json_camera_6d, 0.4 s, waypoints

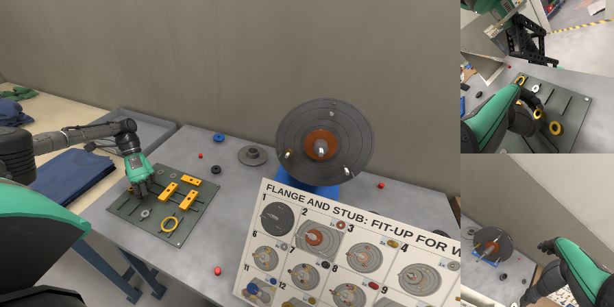R 335 -200 178, 1 76 65, 43 -59 68, 96, tips 15 -12 123, 21 106 124, 4 106 125, -13 107 122, -28 104 102. L -306 133 676, -6 79 61, -56 -53 64, 13, tips 15 -33 124, 23 -60 125, 6 -62 125, -10 -40 62, -21 -40 55. Base. Head 26 39. Camera 562, -1 -76 -65
{"right": {"position": [0.335, -0.200, 0.178], "rotation": [-0.902, -0.273, 0.335, 0.432, -0.591, 0.681], "gripper": 0.096, "thumb": [0.015, -0.012, 0.123], "index": [0.021, 0.106, 0.124], "middle": [0.004, 0.106, 0.125], "ring": [-0.013, 0.107, 0.122], "little": [-0.028, 0.104, 0.102]}, "left": {"position": [-0.306, 0.133, 0.676], "rotation": [-0.829, 0.301, -0.472, -0.557, -0.532, 0.638], "gripper": 0.013, "thumb": [0.015, -0.033, 0.124], "index": [0.023, -0.060, 0.125], "middle": [0.006, -0.062, 0.125], "ring": [-0.010, -0.040, 0.062], "little": [-0.021, -0.040, 0.055]}, "base": [0.000, 0.000, 0.000], "head": [0.447, 0.684]}

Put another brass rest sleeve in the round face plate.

{"right": {"position": [0.335, -0.200, 0.178], "rotation": [-0.902, -0.274, 0.335, 0.432, -0.591, 0.681], "gripper": 0.096, "thumb": [0.015, -0.012, 0.123], "index": [0.021, 0.106, 0.124], "middle": [0.004, 0.106, 0.125], "ring": [-0.013, 0.107, 0.122], "little": [-0.028, 0.104, 0.102]}, "left": {"position": [-0.306, 0.129, 0.673], "rotation": [-0.829, 0.301, -0.472, -0.556, -0.532, 0.638], "gripper": 0.000, "thumb": [0.017, -0.049, 0.118], "index": [0.022, -0.052, 0.122], "middle": [0.006, -0.052, 0.121], "ring": [-0.010, -0.040, 0.058], "little": [-0.021, -0.040, 0.053]}, "base": [0.000, 0.000, 0.000], "head": [0.446, 0.684]}
